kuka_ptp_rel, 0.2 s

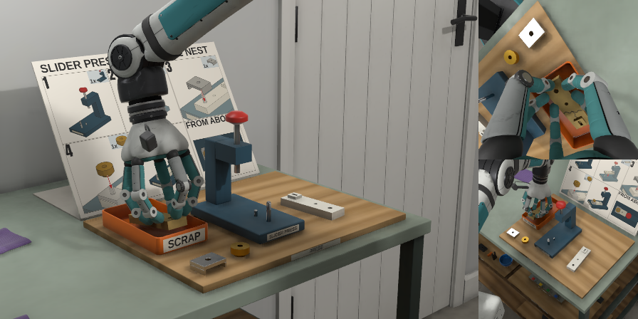R joints 1 74 50 8 72 20, 702 20 60, -27 14 -95, 86 -40 -30, 40, tips 0 -23 142, 22 -7 142, 23 19 144, -24 20 144, -23 -8 143. Torso joints 748. Base. Camera 120 996 475, 41 -87 -28, -91 -42 -1

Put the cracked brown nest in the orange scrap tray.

PTP_REL {A1 0.02, A2 -0.07, A3 0.13, A4 0.00, A5 -0.06, A6 -0.03}
GRIP(41.1)
SET_thumb({thumb_x 0.0, thumb_y -2.6, thumb_z 0.5})
SET_index({index_x 5.0, index_y -0.5, index_z 1.5})
SET_middle({middle_x 6.2, middle_y 3.6, middle_z 2.0})
SET_ring({ring_x -6.0, ring_y 4.4, ring_z 2.1})
SET_little({little_x -5.0, little_y -0.6, little_z 1.5})
